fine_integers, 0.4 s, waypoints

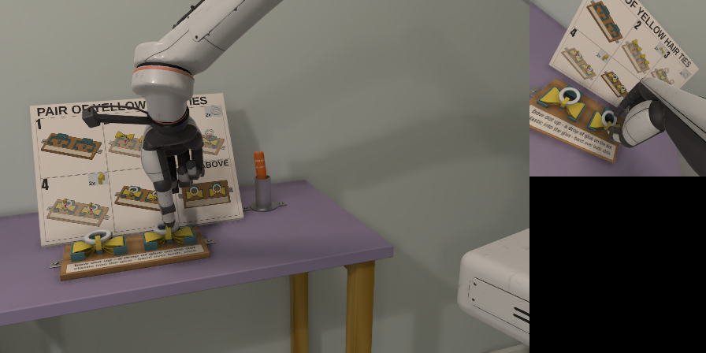R 673 360 72, -2 -4 -100, 95 -31 -1, 12, tips 21 43 177, 23 92 179, 8 62 105, -14 57 94, -30 56 85. Base. Camera -153 652 393, 82 -50 -29, -53 -85 -3
67334,35953,7239,25272,18304,-670,1228,2143,4331,17673,2274,9218,17885,753,6160,10526,-1371,5675,9367,-2987,5574,8461,0,0,0

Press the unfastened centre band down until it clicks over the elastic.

67287,36013,7376,25470,18338,-10,1066,2135,4269,17671,2480,8948,17811,630,6142,10506,-1377,5719,9339,-2957,5576,8477,-2,2,-1
